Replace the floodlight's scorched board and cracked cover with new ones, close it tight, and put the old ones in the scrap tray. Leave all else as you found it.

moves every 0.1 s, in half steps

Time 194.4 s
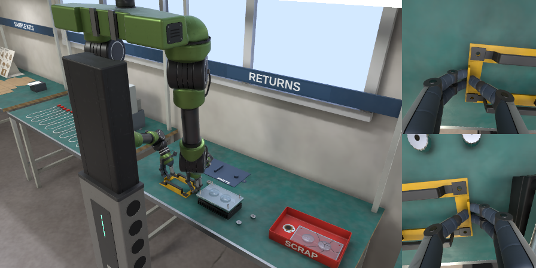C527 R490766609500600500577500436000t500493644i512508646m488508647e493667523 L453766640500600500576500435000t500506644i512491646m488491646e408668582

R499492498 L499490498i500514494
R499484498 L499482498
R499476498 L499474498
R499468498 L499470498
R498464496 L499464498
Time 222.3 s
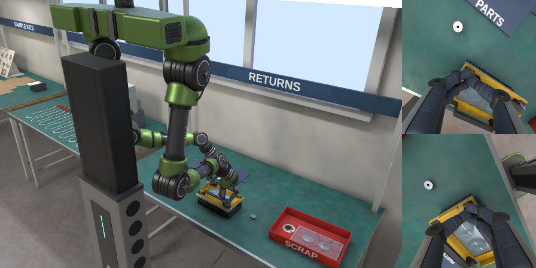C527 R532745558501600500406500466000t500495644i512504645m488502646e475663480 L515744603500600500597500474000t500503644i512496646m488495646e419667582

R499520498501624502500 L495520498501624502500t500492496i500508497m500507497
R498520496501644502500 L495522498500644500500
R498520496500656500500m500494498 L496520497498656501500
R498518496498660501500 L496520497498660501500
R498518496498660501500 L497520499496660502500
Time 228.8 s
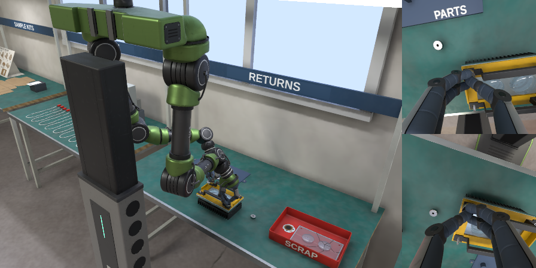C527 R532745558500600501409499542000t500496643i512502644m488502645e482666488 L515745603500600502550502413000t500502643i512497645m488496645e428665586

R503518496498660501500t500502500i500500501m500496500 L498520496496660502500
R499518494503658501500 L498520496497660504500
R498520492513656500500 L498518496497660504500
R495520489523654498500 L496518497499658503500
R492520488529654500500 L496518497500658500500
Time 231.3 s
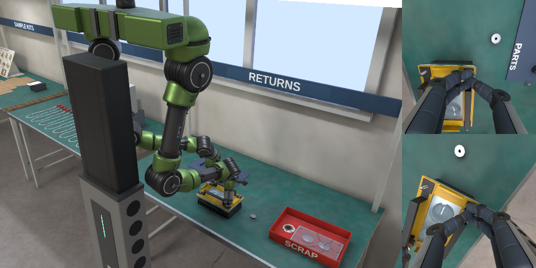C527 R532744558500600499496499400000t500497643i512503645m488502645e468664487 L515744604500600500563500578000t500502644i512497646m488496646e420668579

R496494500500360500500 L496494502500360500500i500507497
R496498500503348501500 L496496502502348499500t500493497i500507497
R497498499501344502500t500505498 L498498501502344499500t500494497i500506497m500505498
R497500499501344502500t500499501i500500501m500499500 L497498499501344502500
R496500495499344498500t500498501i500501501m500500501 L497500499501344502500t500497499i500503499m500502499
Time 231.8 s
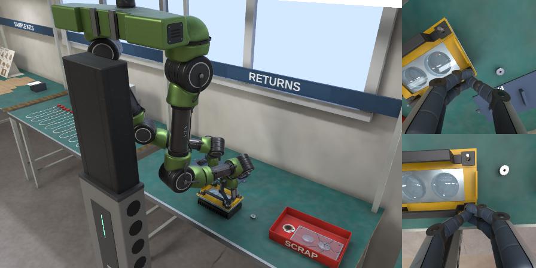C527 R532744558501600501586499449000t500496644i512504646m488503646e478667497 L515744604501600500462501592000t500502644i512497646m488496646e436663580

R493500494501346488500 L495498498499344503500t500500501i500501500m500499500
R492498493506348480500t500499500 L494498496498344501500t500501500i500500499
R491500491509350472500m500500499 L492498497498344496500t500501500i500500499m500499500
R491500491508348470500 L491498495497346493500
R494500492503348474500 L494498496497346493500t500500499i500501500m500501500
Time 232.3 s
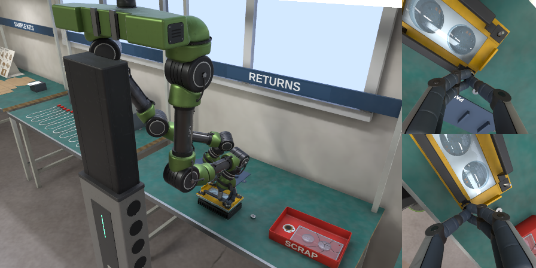C527 R531744557512598512584483552000t500495644i512504646m488503646e482668498 L514744603504600501400504507000t500503644i512496646m488495646e450657585

R497500495493346481500 L496498497496348497500
R503498501482348491500i500499500 L499498498495348504500
R504498503472348498500 L502500499493348508500
R505498506467350505500 L502500499494346505500t500499500
R504498505467350505500 L502500499495344503500
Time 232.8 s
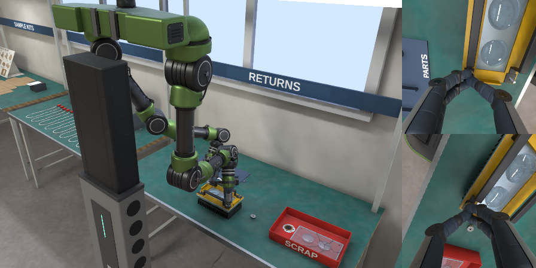C527 R532744557503600508492492599000t500495644i512504646m488503646e485668498 L515744603501600501448501415000t500504644i512496646m488495646e448658591

R502498504477348502500 L499498498498344501500
R500498500487346500500 L496498497497344499500
R497498499495346498500 L496498497499344498500
R499498498499344498500 L496498497499344498500
R500500500501344497500 L500498500501344497500
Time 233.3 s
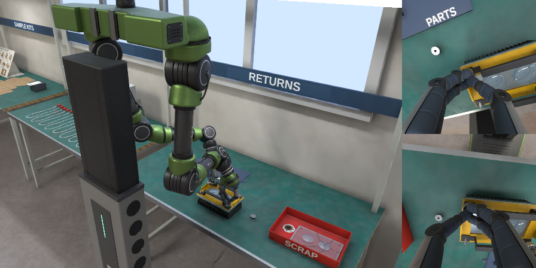C527 R532744558499600500408499538000t500495644i512504646m488503646e483667490 L515744603499600500553501416000t500504644i512496646m488495646e430665587

R500502500501348497500 L500500500501348497500
R498506501501362497500 L501506502501362497500
R496510502504376498500 L501510502501374497500
R496510502504416498500 L503512501503416496500
R498512501504486500500 L499512498501484497500
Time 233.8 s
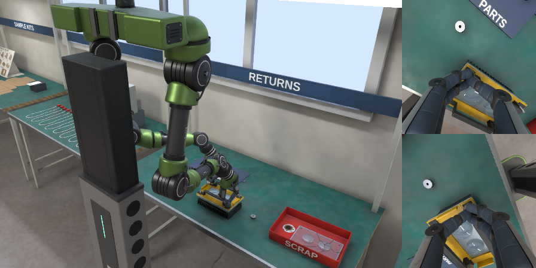C527 R532745558500600499411500454000t500495644i512504646m488503645e475663480 L515745603500600500599500487000t500504644i512496646m488494646e419668582

R500514500503550501500 L498516496501550497500t500500499
R502518499503600501500t500501500i500499500m500499500 L498518496500598500500
R502520499501630502500t500505498i500497499m500495499 L498520496501628502500t500498499i500501499m500501499
R502520499500648500500t500507497i500495498m500494498 L498520496501648502500t500494498i500504499m500504499
R501520497501656502500 L498520496498656501500t500491497i500506498m500505498
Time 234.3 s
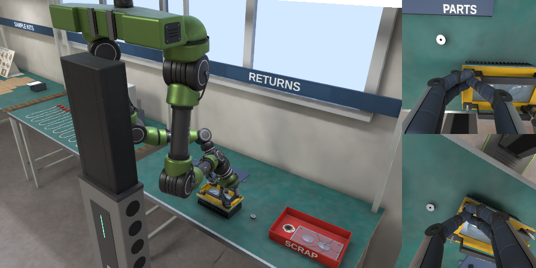C527 R532745558500600501403500525000t500496643i512502645m488502645e481665485 L515745603500600502565501424000t500503643i512496645m488496645e425666585

R503518496500632500500t500508497m500494498 L498518496496634502500i500507498m500506498
R503518496498586501500 L498518496496586502500
Li500508498
L500518496498514501500t500494498i500506499m500504499
Lt500497500i500503500m500501500
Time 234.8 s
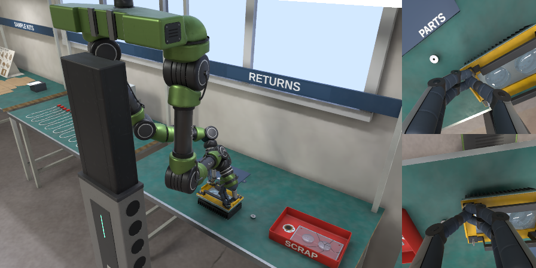C527 R532745558501600500426500567000t500496643i512502645m488502645e485668494 L515745603501600501522500403000t500502643i512496645m488496645e435663589

Li500504500m500502500
R501518497501512502500 L500520496498510501500t500497499i500505499m500503499
R500518496501552502500 L498520496501552502500t500496498m500504499
R500518496504600503500 L498520496501600502500i500506499
R497520493512634501500 L496520497501638502500t500494497i500507498m500505498
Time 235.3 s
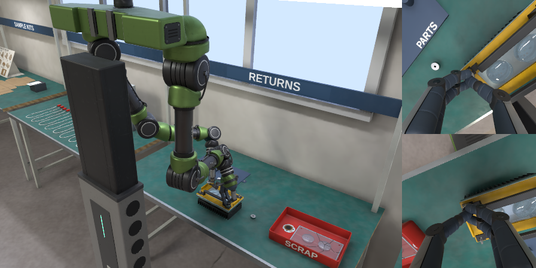C527 R532745558501600502450499587000t500496643i512502645m488502645e486668497 L515745603501600502491502400000t500502643i512496645m488496645e439662590

R496520491522648501500 L496520497499654503500m500506498
R493520490530652499500t500505498i500498499 L496520497500658500500t500493497i500507498
R491520491531654501500t500502500i500500501m500497499 L496520495503658496500i500507498
R490520494525656506500 L494520496503656496500
R492520497517658512500 L495520498503656501500
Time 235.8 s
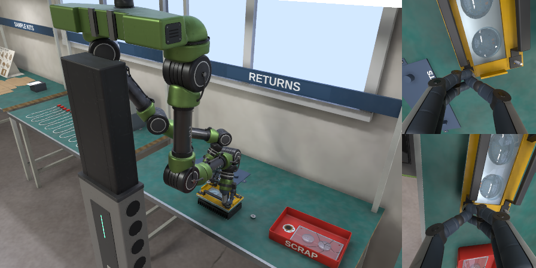C527 R532745557512598516551480584000t500497643i512503645m488503645e483668497 L514745604506600502408506462000t500502643i512497645m488496645e451656590

R495520503504658522500 L496520497502656508500
R496518506495656531500i500499500 L497520499501658513500
R499518507490654536500m500497500 L497520499501658513500
R502518508489654534500t500502500i500498499m500496500 L497520499502658508500
R499518507493654528500t500503499i500497499 L497520499501658506500
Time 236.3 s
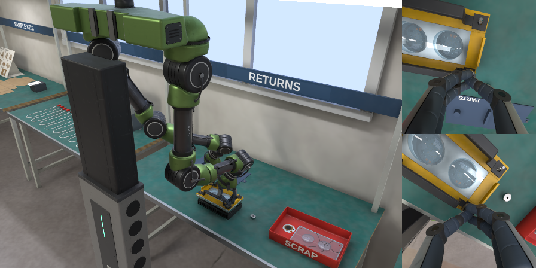C527 R532745558505600502600495493000t500497643i512503645m488502645e484668500 L515745604502600500424502565000t500502643i512497645m488497645e449658583

R498518505499656516500m500495499 L497520499502660504500
R498518505502658508500t500505499i500496499 L497520499502660504500
R498518505503660505500t500505498m500494499 L498520501501660502500
R498518505502660504500t500506497i500495498m500493498 L498520501501658502500
R500518504504656503500 L498520501501656502500
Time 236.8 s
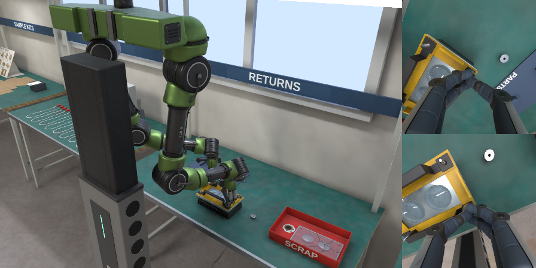C527 R532745558501600499538498407000t500497643i512503645m488502645e474666494 L515745603500600499525501597000t500502643i512497645m488497645e431665580

R500514504504640503500 L498516501503640501500
R501510502504624503500 L498512501502624499500
R502506504503604501500 L500506500502604499500
R500500504503546501500 L498502501502546499500
R500496504503482501500 L498498501502482499500
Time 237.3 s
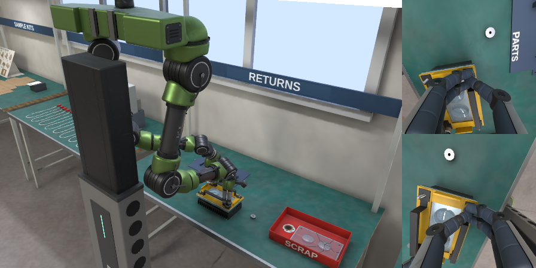C527 R532745558500600499470499405000t500497643i512503645m488502645e468663484 L515745603500600500581500558000t500502644i512497645m488496645e419668580

R497492504503428501500 L499494503500426500500
R496492502501390502500 L496494502501390502500
R496494502503366501500 L496494502501366502500
R496498500503352501500 L496496500503352501500m500505498
R496498500503346501500 L498498501502346499500
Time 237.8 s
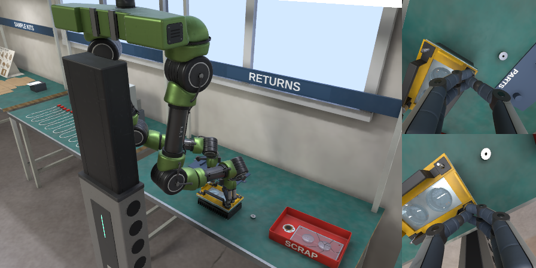C527 R532744558501600500550499413000t500497643i512503645m488502646e472666492 L515744604500600499512501599000t500502644i512497646m488496646e428666580

R496498500501344502500 L497498499503344501500t500493497
R496498497500344500500t500501500i500499500m500498499 L496498500501344502500t500495498i500505498m500504498
R496500495501346493500t500499501i500501501m500499500 L495498498501344502500t500500501i500501500m500499500
R492500493505348482500t500498501m500501500 L495498498501344502500t500501500i500499500
R489500492508348474500 L492498497499344498500t500501500m500499500
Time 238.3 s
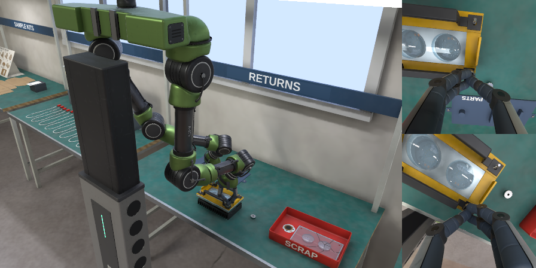C527 R532744558506600505600494505000t500496644i512504646m488503646e483668500 L515744603501600501416501555000t500503645i512496646m488495646e447659582

R489500492508350470500 L492498497497346493500
R494500492505348473500 L492498497497346493500i500501500m500501500
R497500495497348479500m500499500 L496498497496348495500
R502498499486346489500 L499498498495346503500
R504498503476348496500 L502498499494346507500i500501499
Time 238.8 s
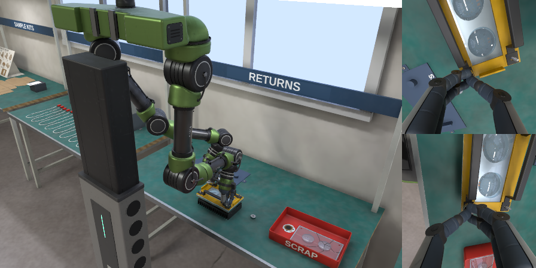C527 R531744557510598515540482590000t500495644i512504646m488503646e482668496 L514744603504600502413504451000t500504644i512496646m488495646e450657589

R504498505468348502500 L502500499494346507500
R504498505467350505500 L501500497495346504500
R502498504472350502500 L498500496496346502500
R501498502484348499500 L496498497497344499500
R499498498493346499500 L496498497499344498500
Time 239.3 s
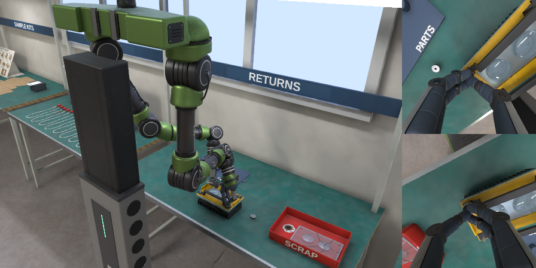C527 R532744558500600501438499579000t500495644i512504646m488503646e485668497 L515744603499600501505501400000t500504644i512496646m488495646e440661590

R499498498499344498500 L497498499499344498500
R500498500499344498500 L499498498501344497500
R498500501501346497500 L500500500501346497500
R499504503501358497500 L500504500501356497500
R498508501504372498500 L501510502501370497500
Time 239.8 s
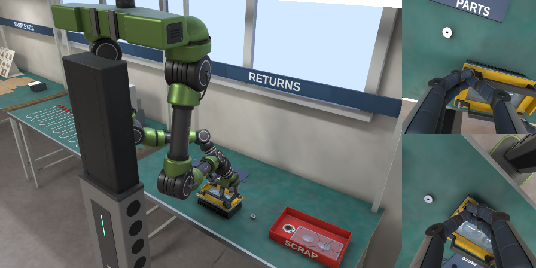C527 R532745558499600499402499482000t500495644i512504646m488503646e479665483 L515745603498600500591501458000t500504644i512496646m488495646e422667583

R498512501504398498500 L501512502503398496500
R498512501504464498500t500499500m500501500 L500512500501464497500
R500514500502532499500t500502499i500498499m500499499 L499514498501532497500t500496498i500504499m500504499
R499516498501586502500t500506497i500495498m500496498 L499518498500586500500t500492496i500507497m500507497
R501518497501622502500t500508497i500495498m500494498 L499520498501622502500
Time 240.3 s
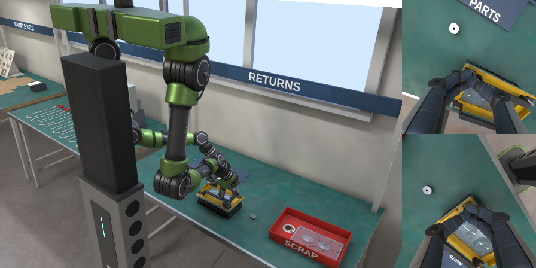C527 R532745558500600500402500479000t500496643i512503645m488502645e477664481 L515745603500600500592500461000t500502644i512496645m488496645e420667582

R501520497501642502500i500495498 L499520498500642500500
R501520497501656502500m500494498 L498520496500656500500
R500520496501660502500 L498520496498658501500t500496499i500504499m500502499
R498520496499660503500 L498520496498660501500t500497500i500503500m500501500
R497520495502658504500 L498520496496660502500
